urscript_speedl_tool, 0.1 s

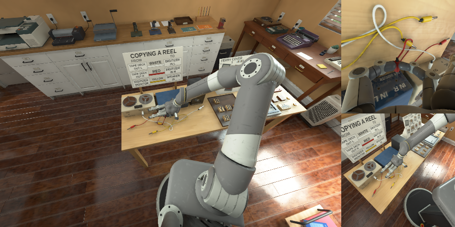R -46 772 508, -49 87 1, -86 -47 -20, 5, tips 0 -17 157, 30 126 155, 0 11 160, -30 126 155. Camera 811, 0 82 57, 100 0 0

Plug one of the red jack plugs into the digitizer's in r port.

speedl(in_tool([0.000, 0.000, 0.000, -0.01, 0.16, -0.01]), a=5)
rq_move(255)
set_thumb([0.000, 0.000, 0.000])
set_index([0.000, 0.000, 0.000])
set_middle([0.000, 0.000, 0.000])
set_ring([0.000, 0.000, 0.000])
